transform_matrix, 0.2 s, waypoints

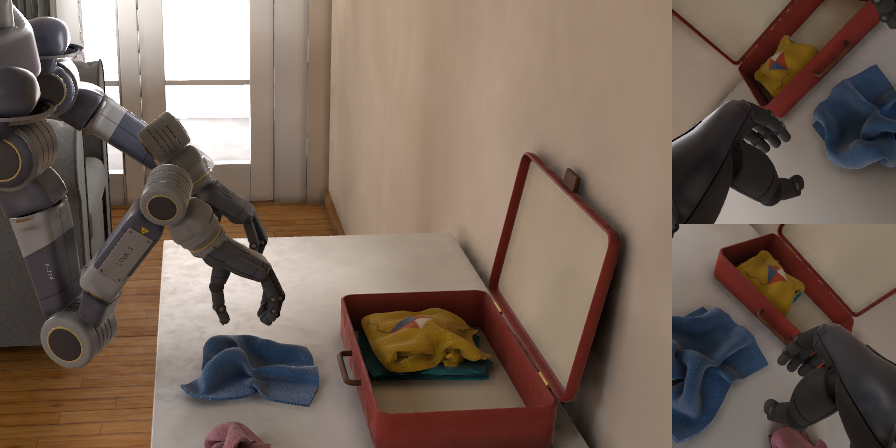R 411 -274 162, 0 1 -100, 98 18 0, 44, tips 15 17 124, 21 76 125, 4 76 125, -12 77 122, -28 79 110. L 401 -57 163, 0 0 -100, -98 19 0, 44, tips 15 -18 124, 21 -76 126, 4 -77 125, -13 -77 122, -28 -79 109. Base. Camera 349 -1740 858, 13 93 -35, 99 -13 2
right matrix: -0.184 0.983 -0.002 0.411 0.983 0.184 0.007 -0.274 0.007 0.000 -1.000 0.162; gripper: 0.044; thumb: 0.015 0.017 0.124; index: 0.021 0.076 0.125; middle: 0.004 0.076 0.125; ring: -0.012 0.077 0.122; little: -0.028 0.079 0.110
left matrix: -0.190 -0.982 -0.003 0.401 -0.982 0.190 0.004 -0.057 -0.004 0.004 -1.000 0.163; gripper: 0.044; thumb: 0.015 -0.018 0.124; index: 0.021 -0.076 0.126; middle: 0.004 -0.077 0.125; ring: -0.013 -0.077 0.122; little: -0.028 -0.079 0.109
base: 0.000 0.000 0.000

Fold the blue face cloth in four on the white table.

right matrix: -0.355 0.935 0.001 0.431 0.935 0.355 0.005 -0.272 0.005 0.003 -1.000 0.156; gripper: 0.043; little: -0.028 0.078 0.110
left matrix: -0.468 -0.884 -0.001 0.380 -0.884 0.468 -0.001 -0.077 0.001 0.000 -1.000 0.156; gripper: 0.041; thumb: 0.015 -0.019 0.124; index: 0.021 -0.075 0.126; middle: 0.004 -0.075 0.125; ring: -0.013 -0.076 0.122; little: -0.028 -0.078 0.109
